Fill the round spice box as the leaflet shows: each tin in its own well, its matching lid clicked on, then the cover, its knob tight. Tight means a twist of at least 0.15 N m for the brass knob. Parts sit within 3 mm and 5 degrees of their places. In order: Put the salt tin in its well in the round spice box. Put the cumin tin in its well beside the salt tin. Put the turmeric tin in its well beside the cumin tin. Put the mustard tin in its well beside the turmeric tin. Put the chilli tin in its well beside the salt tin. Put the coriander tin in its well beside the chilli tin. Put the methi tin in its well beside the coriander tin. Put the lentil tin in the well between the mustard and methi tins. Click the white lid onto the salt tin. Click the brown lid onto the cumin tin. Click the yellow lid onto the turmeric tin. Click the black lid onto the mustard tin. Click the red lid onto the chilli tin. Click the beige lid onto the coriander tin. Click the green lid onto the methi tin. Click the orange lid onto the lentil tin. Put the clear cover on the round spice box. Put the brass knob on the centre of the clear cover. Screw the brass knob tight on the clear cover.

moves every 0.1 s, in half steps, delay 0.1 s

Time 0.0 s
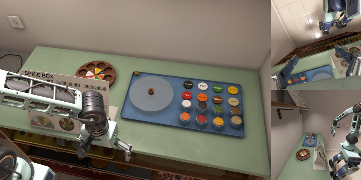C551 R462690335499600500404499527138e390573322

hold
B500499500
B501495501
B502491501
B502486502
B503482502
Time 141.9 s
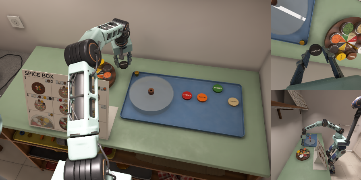C551 R468728480495598518404500471051e448626389

R407508525501486502500e459532507
R430512518501490502500e475528507
R458516511501494502500
R483512504501496502500
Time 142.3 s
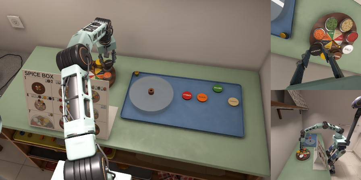C551 R445730486493598517408500460051e440633391

R494504502
hold
hold
R502514499
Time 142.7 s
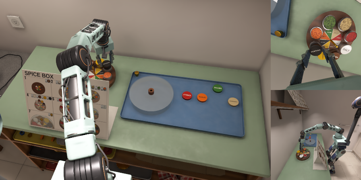C551 R443731486492598518409500459051e440634391

R504528499
R504532499
R502530499
R500528500
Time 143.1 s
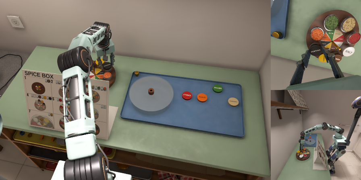C551 R444735486492598518409500459051e440636392

R500526503
R501528502
R500526500
hold
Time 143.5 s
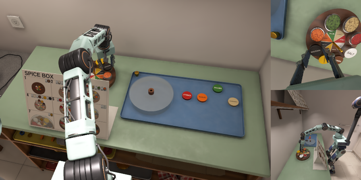C551 R444738486492598518409500459051e440638392

hold
R500510500
R500502500
R502500499
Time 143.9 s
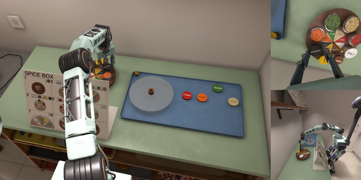C551 R444738486492598518409500459051e440638392

R502500499499500498510
R502500499499500498509
hold
hold
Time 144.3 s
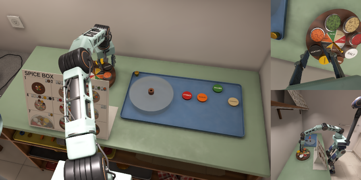C551 R444739486492598518409500459060e440638392

R500496500
R500480500
R506462498
R535454487497500500500
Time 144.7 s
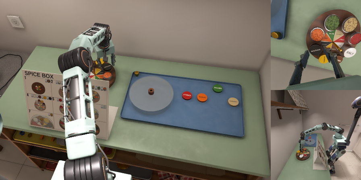C551 R444736486492598518409500459060e440637392

R567456471496500498500
R591468462496500498500
R595478458494500499500
R600488457493500498500e535472489
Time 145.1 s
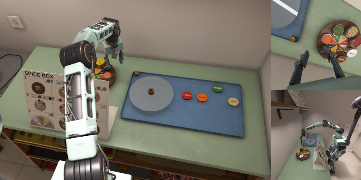C551 R459727480493599515409500459060e445627389

R597492457495500497500e531478493
R598494456495500497500
R600494457495500497500
R600498458493502498500
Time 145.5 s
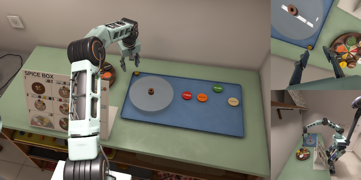C551 R478726471495599512409500459060e453621387

R598498456
R600500455495500497500
R598502456495500497500
R598504459495500497500e544508497
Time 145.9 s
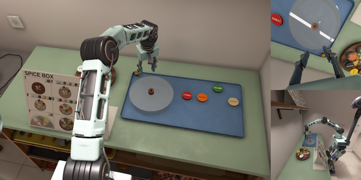C551 R502725461497600508409500459060e464619385

R597506457495500497500e543512499
R598506456495500497500e547514498
R601508456496500498500e552518497
R598512459496500498500e553522495
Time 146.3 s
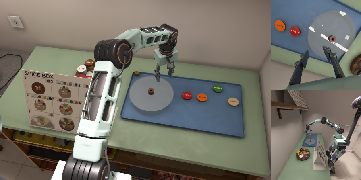C551 R524726451498600505409500459060e474621384

R597516457495500497500
R594520460495500497500
R588526462496500498500
R561532473
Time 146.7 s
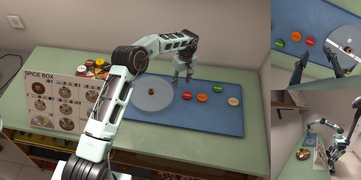C551 R543729443499600501409500459060e487627383

R533532486499500498500
R512520496
hold
hold
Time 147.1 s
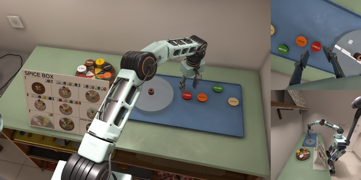C551 R552736439500600500409500459060e493633383

hold
R499514498
R497530497
R497548497
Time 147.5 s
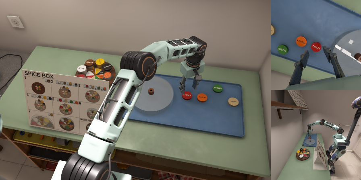C551 R552737439500600500409500459060e493633383

R500554500
R500546500
R501532502
R500516500
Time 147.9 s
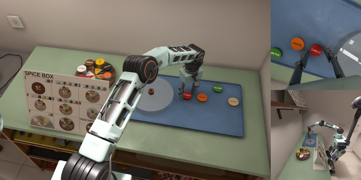C551 R552747439500600500409500459060e494639384

hold
R498498501
R498498501500500500460
R500500500500500500460
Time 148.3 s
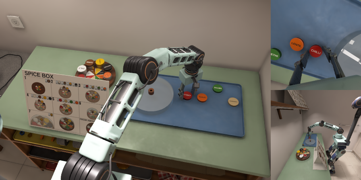C551 R551749439500600500409500459060e495640384

R500500500500500500460
R500500500500500500460
R500500500500500500490
R500500500500500500490
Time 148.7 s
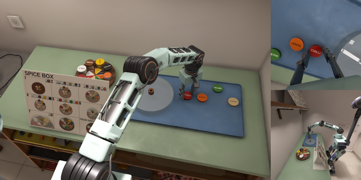C551 R551749439500600500409500459050e495640384

R500500500500500500490
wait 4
R500482500
R498458501
R487432503500498500500e477458498
R473420504
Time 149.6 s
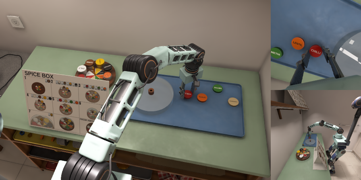C551 R551744439500600500409500459050e494637384

R448424512499496498500
R426436514497494500500
R410452519498494501500
R406462520498496501500
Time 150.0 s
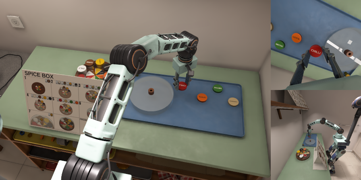C551 R543730441501600501410501457050e484624383

R403470520498496501500
R401476521498494501500
R400480523500494500500e438476499
R400484523500496500500e439482498
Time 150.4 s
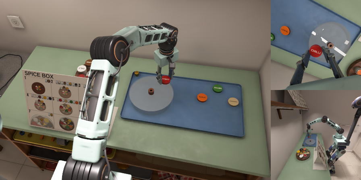C551 R522722445500600500411500453050e471615382

R397488522498496501500e443486497
R398490521498494501500e448488496
R400492523501494502500e449488495
R400492523501496502500
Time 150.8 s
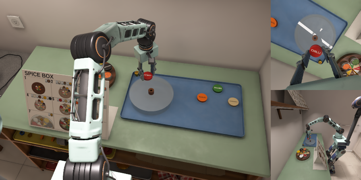C551 R497718450501600500414500450050e458611381

R397494522498496501500
R398498521498494501500
R397500522501494502500
R397500522501496502500
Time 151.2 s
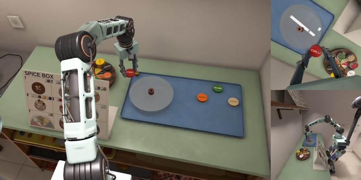C551 R475717455500600499416500446050e448611380

R400502523500496500500
R400504523500494500500e451520504
R397506522501494502500
R397508522501494502500
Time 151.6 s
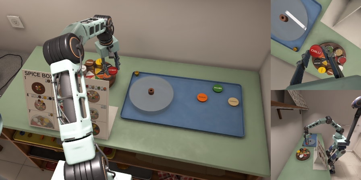C551 R452718460500600500418500443050e438613380

R398510521
R401514521500496500500
R398518521500494500500
R401524521501494502500
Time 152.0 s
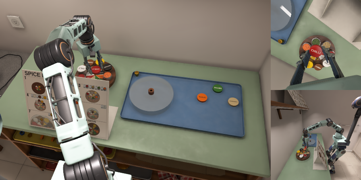C551 R430720464500600499420500440050e429620382

R406534520501494502500
R417542519
R449546510501498502500
R481542505
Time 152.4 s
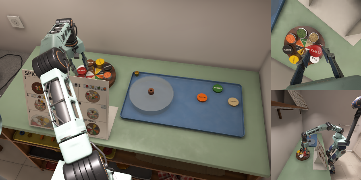C551 R410727469501600499422500437050e422633385

R498524501
R500508500
hold
hold
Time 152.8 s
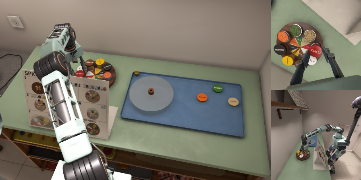C551 R407733469500600500422500437050e421637386

R503512497
R505524496e489510499
R503530497e488516502
R500528500e497514503
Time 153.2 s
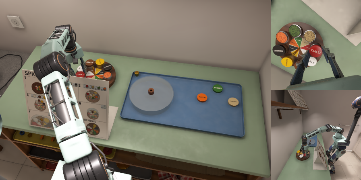C551 R408734469500600500422500437050e420637386

R501526502e501514504
R503526500e501514504
R502528499499500498500e498512501
R502524499e500510503
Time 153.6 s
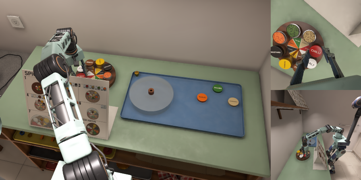C551 R408738469499600501423500437051e420640387

hold
hold
R502510499
R502502499
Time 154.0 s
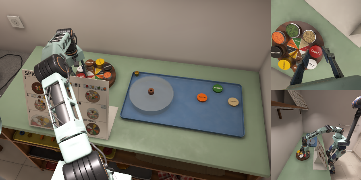C551 R408739469500600500423500437050e420640387

R502500499
R502500499500500500510
hold
hold
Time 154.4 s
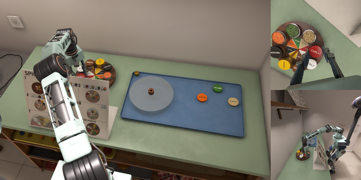C551 R408739469500600500423500437051e420639387

hold
R500496500
R500478500
R503456500500502500500
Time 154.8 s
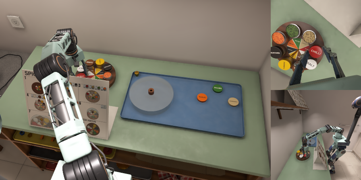C551 R408739469500600500423500437060e420639387

R520434496500510500500
R544424490501518502500
R571430486504522502500
R590446481505526503500
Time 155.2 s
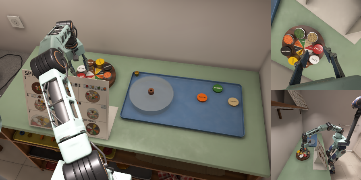C551 R411728468500600501420500441060e422629384

R599464479504526502500
R606470478504526502500e530450480
R606476478504526502500
R606480478504526502500
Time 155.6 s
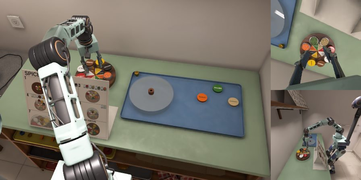C551 R431717464498600505410500457060e429614378

R608484477503526500500
R608486477503526500500
R606488478503526500500
R608492477504528499500e533484493
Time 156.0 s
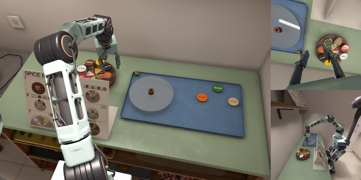C551 R457713458498600509402500478060e438606375

R609494476504528499500e532486495
R605494477506526501500e536490497
R607496480506524501500
R608500477504526499500
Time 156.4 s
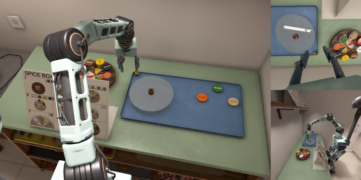C551 R481711453500599513400500499060e446603374

R608498477504526499500
R608500477504526499500
R609502476506526498500
R608504477505526496500e536510509
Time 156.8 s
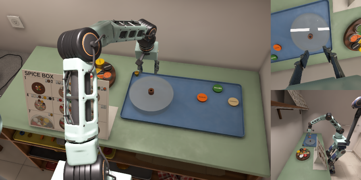C551 R504711448503599516402500519060e456603374

R608506477505526496500e537516511
R606508478506526498500e543518509
R609508476506526498500
R609508476505526496500
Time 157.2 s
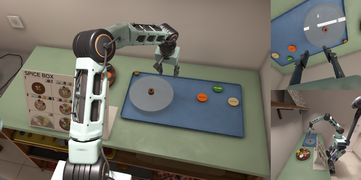C551 R528712444508598519407500538060e465606376

R608510477505526496500
R606514478505526496500
R608516477505528496500
R606518478505526496500
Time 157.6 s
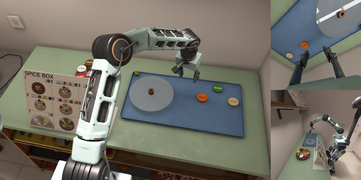C551 R549714439513597520415500553060e477611377

R605520477505526496500e552546510
R603522478505526496500
R603528478505526493500
R605532477505526493500
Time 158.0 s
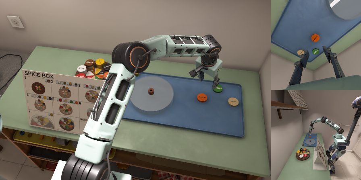C551 R575719433519596519430500571060e490622379

R603538478503526495500
R597546480503526495500
R587558483505526493500
R574566486505524493500
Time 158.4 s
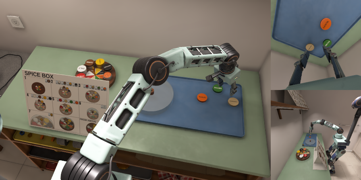C551 R595726429525595517443500582060e504637378

R548564492503518495500
R522550498502512496500
R506526501502506496500
hold
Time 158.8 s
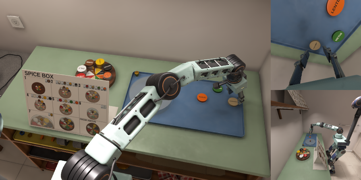C551 R608740426530594514458500591060e513652375

R498500501
hold
hold
hold
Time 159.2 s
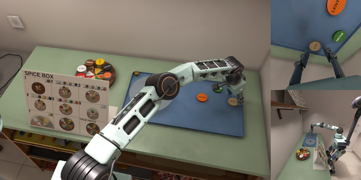C551 R608741426532594514459500591060e512652376

R503514500
R503528500
R503534500
R500526500
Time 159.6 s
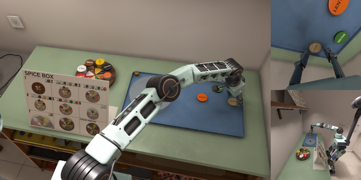C551 R608745426531594514459500591060e513654375

R502516499
hold
hold
R500498500500500500460
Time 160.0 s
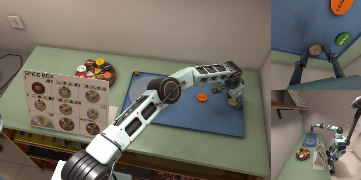C551 R609748426532594514459500591060e513657375

R500498500500500500460
R500500500500500500460
R500500500500500500460
R500500500500500500490
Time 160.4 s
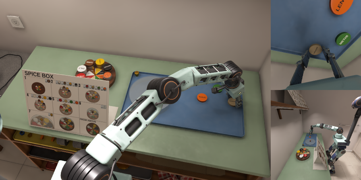C551 R609748426532594514459500591051e513657375

R500500500500500500490
R500500500500500500490
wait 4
R498480501
R493458501500502500500
R464440506500508500500e453442528
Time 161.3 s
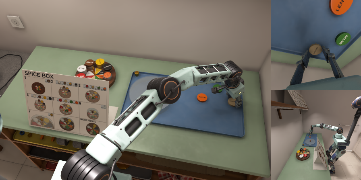C551 R609747426532594514459500591051e513656375

R432438512500512500500e423424542
R407446516498512501500e408424542
R397460517498512501500
R393472518498514501500
